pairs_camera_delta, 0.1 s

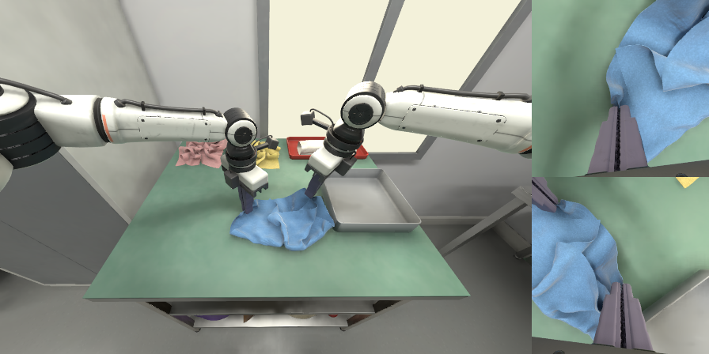R 126 41 496, -14 62 77, 70 -49 52, 2. L -55 91 526, 0 73 68, 68 50 -54, 2. Base. Head 0 43. Camera 455, 0 -73 -68

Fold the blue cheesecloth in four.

R: position x=-7 y=-13 z=-26 rotation rx=-3.0 ry=+2.4 rz=-1.9 grip=-2 | L: position x=-15 y=-21 z=-24 rotation rx=+0.0 ry=-1.1 rz=-1.0 grip=+3 | base forward=+0 left=+0 turn_left=+0.0
